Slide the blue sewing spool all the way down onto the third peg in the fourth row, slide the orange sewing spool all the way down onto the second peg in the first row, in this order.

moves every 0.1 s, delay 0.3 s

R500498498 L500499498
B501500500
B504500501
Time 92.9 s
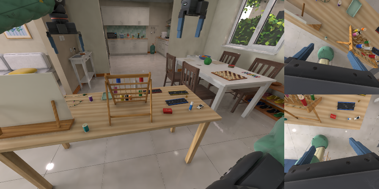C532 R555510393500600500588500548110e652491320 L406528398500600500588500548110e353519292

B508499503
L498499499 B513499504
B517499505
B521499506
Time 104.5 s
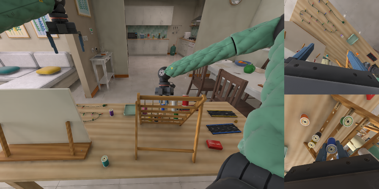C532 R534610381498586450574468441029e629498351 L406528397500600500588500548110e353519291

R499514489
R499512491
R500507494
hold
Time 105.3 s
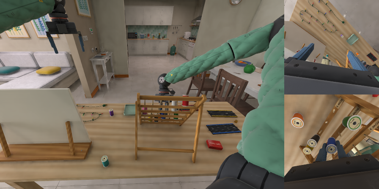C532 R534619377498587450574468441029e628500353 L406528397500600500588500548110e353519291

hold
R500498499
hold
hold
hold
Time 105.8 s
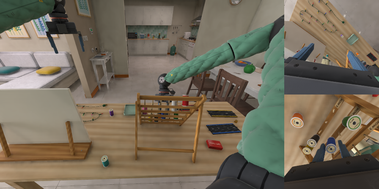C532 R534619377498586450574468441042e629500353 L406528397500600500588500548110e353519291

hold
R500491503e493497504
R500483508e493496503
R500473513e494493500
R501468516e495492499
R501468520
R500473522501500500503
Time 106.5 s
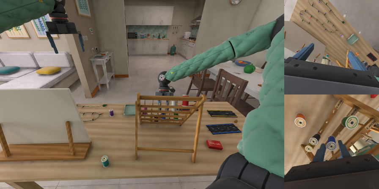C532 R534613380498586450574468441042e629498352 L406528397500600500588500548110e353519291

R499484518504499500500
R500494514508498500504
R500504511513498500500
R500510511516497500505
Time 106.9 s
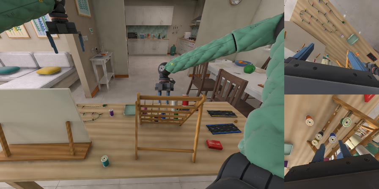C532 R534603389498588452574469441045e628495350 L406528397500600500588500548110e353519291

R499516511518496500500
R498521512519496500504
R498524512520496500500
R498526511519496500500e482491509
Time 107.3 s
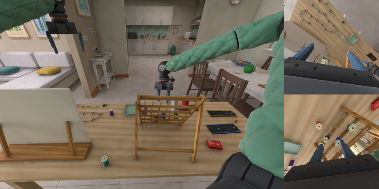C532 R534607394499596471577482439053e628493349 L406528397500600500588500548110e353519291

R498528508515497500500e479495513
R499531506510498500500
R500528503506499500500
R500521500503500500503
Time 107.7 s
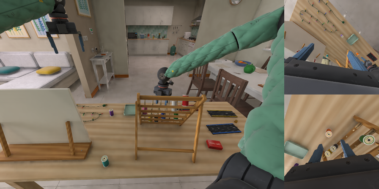C532 R533619399500600495580497440057e623489350 L406528397500600500588500548110e353519291

R500511499501500500500
hold
hold
hold
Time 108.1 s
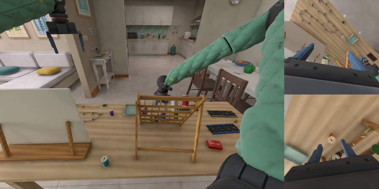C532 R533629400500600500581500441060e619491354 L406528397500600500588500548110e354519291

hold
hold
hold
hold
hold
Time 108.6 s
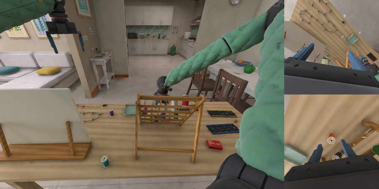C532 R533629400500600500581500441060e619491354 L406528397500600500588500548110e354519291

R500506498
R499515499
R499524499
R500526499
